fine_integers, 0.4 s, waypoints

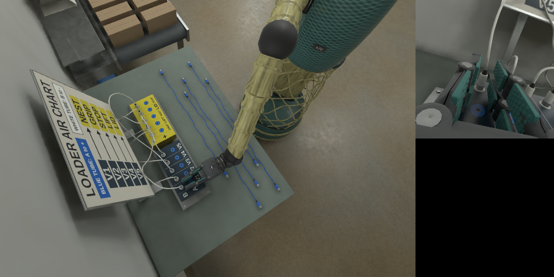R 1024 -266 914, 84 -54 0, -54 -84 0, 21. Base. Camera 1116 -165 1809, -32 -12 -94, -45 89 4
102435,-26614,91420,19037,-5485,18956,2134,0,0,0

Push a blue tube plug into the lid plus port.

97181,-24243,98092,19253,-5257,18729,3433,1,0,-4
